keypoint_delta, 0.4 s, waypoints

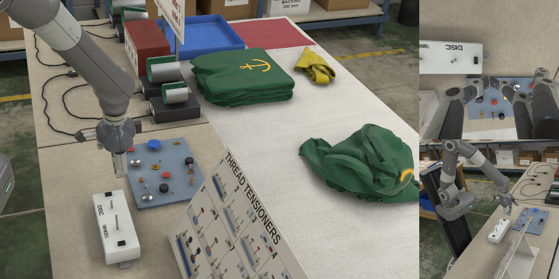R -204 892 1080, -3 99 11, -32 -11 94, 0, tips 0 -12 175, 30 103 173, 0 9 177, -30 103 173. Base. Camera 1872, 3 59 81, 100 -5 0

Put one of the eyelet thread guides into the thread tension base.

R477517461501501495498501503t500508496i500506496m500487494r500506496 B500500500
